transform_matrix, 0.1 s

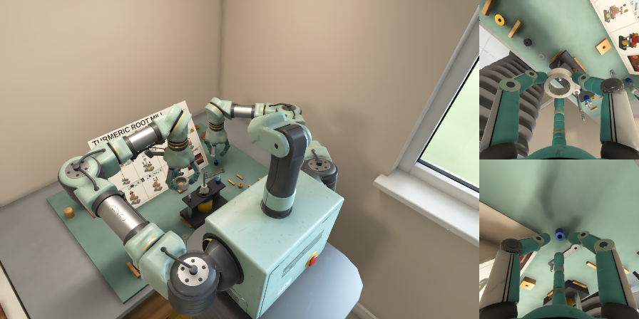R 571 -319 68, 0 0 -100, -100 -9 0, 34, tips 0 -25 146, 22 12 146, -22 12 146. L 413 -21 228, 0 0 -100, 98 -21 0, 46, tips 0 31 146, 26 -15 146, -27 -16 146. Base. Camera -207 390 986, 50 -56 -67, -70 -71 6
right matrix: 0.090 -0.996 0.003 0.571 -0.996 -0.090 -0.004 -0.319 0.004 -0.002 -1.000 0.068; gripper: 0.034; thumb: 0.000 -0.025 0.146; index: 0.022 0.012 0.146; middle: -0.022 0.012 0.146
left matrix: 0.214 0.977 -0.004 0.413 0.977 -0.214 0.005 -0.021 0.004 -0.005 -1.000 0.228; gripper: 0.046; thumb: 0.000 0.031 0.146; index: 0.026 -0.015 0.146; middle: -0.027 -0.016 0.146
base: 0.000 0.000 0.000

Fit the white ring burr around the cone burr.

right thumb: 0.000 -0.024 0.147; index: 0.022 0.012 0.147
left matrix: 0.214 0.977 -0.007 0.405 0.977 -0.214 -0.005 -0.075 -0.006 -0.005 -1.000 0.272; gripper: 0.031; thumb: 0.000 0.019 0.142; index: 0.011 -0.007 0.139; middle: -0.011 -0.006 0.139
